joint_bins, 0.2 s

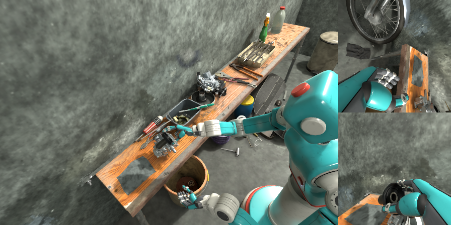R joints 57 26 -22 109 0 -63 94, 539 -140 712, 76 47 -44, 62 -73 29, 50, tips 8 17 84, 14 76 79, 2 78 81, -10 76 78, -12 21 48. L joints 56 24 -34 103 32 -60 151, 512 31 641, 59 -81 0, -45 -33 83, 25, tips 10 -14 82, 14 -48 83, 3 -49 83, -8 -48 80, -19 -50 72. Torso joints 22. Camera 509 319 1314, 4 -71 -70, -100 3 -9

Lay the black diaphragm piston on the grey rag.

136 100 126 100 105 129 145 141 128 128 128 128 128 128 128 128 128 128 128 128 128 128 128 127 130 129 129 129 127 128 100 128 128 128 128 128 128 128 128 128 128 128 128 128 128 128 128
